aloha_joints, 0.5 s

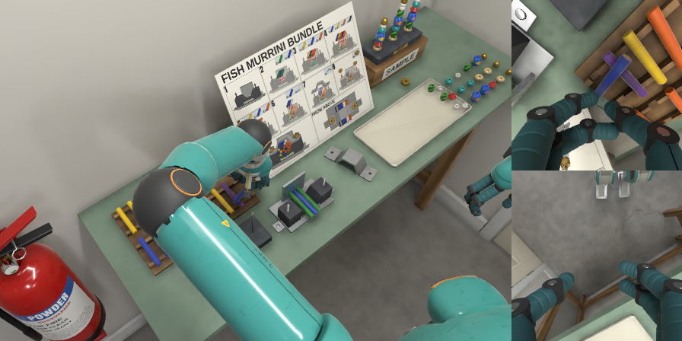R joints 87 64 -60 124 99 -95 -11, 362 -158 166, 0 0 -100, 0 100 0, 50, tips 0 -34 146, 12 33 147, -12 33 147. L joints 110 67 -121 94 -81 46 119, 543 311 58, 24 1 -97, 24 97 7, 0, tips 0 17 146, 12 -6 146, -12 14 124. Torso joints 480. Base. Camera -33 358 933, 57 -6 -82, -11 -99 0
[1.916, 1.175, -2.111, 1.642, -1.415, 0.807, 2.081, 0.00, 0.000, 0.017, 0.146, 0.012, -0.006, 0.146, -0.012, 0.014, 0.124, 1.518, 1.115, -1.055, 2.160, 1.720, -1.661, -0.185, 0.39, 0.000, -0.034, 0.146, 0.012, 0.033, 0.147, -0.012, 0.033, 0.147, 0.480, 0.000, 0.000, 0.000]

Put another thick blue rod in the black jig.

[1.869, 1.134, -2.056, 1.546, -1.308, 0.916, 1.708, 0.00, 0.000, 0.015, 0.146, 0.012, -0.008, 0.147, -0.012, 0.016, 0.123, 1.518, 1.115, -1.055, 2.160, 1.720, -1.661, -0.184, 0.40, 0.000, -0.034, 0.146, 0.012, 0.033, 0.147, -0.012, 0.033, 0.147, 0.480, 0.000, 0.000, 0.000]
